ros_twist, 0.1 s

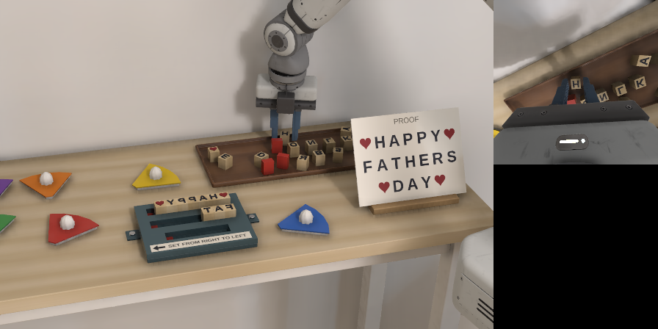R 673 169 30, 15 -9 -98, -54 -84 0, 28. Base. Camera -492 886 743, 76 -41 -50, -47 -88 1

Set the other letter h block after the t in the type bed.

twist: {linear: {x: 0.003, y: -0.001, z: -0.003}, angular: {x: 0.00, y: 0.00, z: 0.00}}
gripper: {position: 0.000}
cmd_vel: {linear: {x: 0.000, y: 0.000}, angular: {z: 0.00}}
